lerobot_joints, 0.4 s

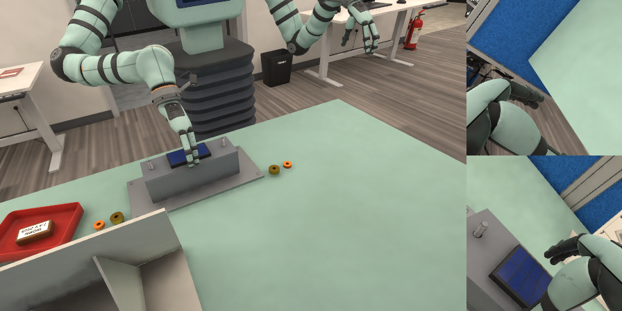R joints 32 46 -38 104 51 -85 74, 502 -226 945, 1 -1 -100, 100 0 1, 81, tips 12 -10 103, 17 88 104, 3 89 105. L joints 17 17 18 128 75 -140 54, 413 329 1054, 0 0 -100, -100 0 0, 81, tips 13 10 103, 18 -89 104, 3 -90 105. Torso joints 358. Base. Camera 1010 -301 1293, -75 27 -60, 40 91 -9
{"right_j1.pos": 32.1, "right_j2.pos": 46.0, "right_j3.pos": -38.5, "right_j4.pos": 104.4, "right_j5.pos": 51.4, "right_j6.pos": -84.8, "right_j7.pos": 73.8, "right_grip.pos": 100, "right_thumb_x.pos": 12.3, "right_thumb_y.pos": -10.4, "right_thumb_z.pos": 103.2, "right_index_x.pos": 17.3, "right_index_y.pos": 88.2, "right_index_z.pos": 104.0, "right_middle_x.pos": 3.3, "right_middle_y.pos": 89.2, "right_middle_z.pos": 105.1, "left_j1.pos": 17.1, "left_j2.pos": 17.0, "left_j3.pos": 18.3, "left_j4.pos": 127.7, "left_j5.pos": 74.5, "left_j6.pos": -139.7, "left_j7.pos": 53.7, "left_grip.pos": 100, "left_thumb_x.pos": 12.7, "left_thumb_y.pos": 10.3, "left_thumb_z.pos": 103.3, "left_index_x.pos": 17.8, "left_index_y.pos": -89.0, "left_index_z.pos": 104.3, "left_middle_x.pos": 3.4, "left_middle_y.pos": -89.5, "left_middle_z.pos": 105.2, "t1.pos": 358.2, "forward.pos": 0.0, "left.pos": 0.0, "turn_left.pos": 0.0}

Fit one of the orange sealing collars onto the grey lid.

{"right_j1.pos": 32.6, "right_j2.pos": 46.4, "right_j3.pos": -38.0, "right_j4.pos": 105.3, "right_j5.pos": 52.8, "right_j6.pos": -86.3, "right_j7.pos": 74.2, "right_grip.pos": 100, "right_thumb_x.pos": 12.3, "right_thumb_y.pos": -11.2, "right_thumb_z.pos": 102.9, "right_index_x.pos": 17.3, "right_index_y.pos": 88.4, "right_index_z.pos": 103.9, "right_middle_x.pos": 3.3, "right_middle_y.pos": 88.2, "right_middle_z.pos": 105.1, "left_j1.pos": 17.1, "left_j2.pos": 17.0, "left_j3.pos": 18.3, "left_j4.pos": 127.7, "left_j5.pos": 74.5, "left_j6.pos": -139.7, "left_j7.pos": 53.7, "left_grip.pos": 100, "left_thumb_x.pos": 12.7, "left_thumb_y.pos": 10.3, "left_thumb_z.pos": 103.3, "left_index_x.pos": 17.8, "left_index_y.pos": -89.0, "left_index_z.pos": 104.3, "left_middle_x.pos": 3.4, "left_middle_y.pos": -89.5, "left_middle_z.pos": 105.2, "t1.pos": 358.2, "forward.pos": 0.1, "left.pos": 0.0, "turn_left.pos": 0.0}
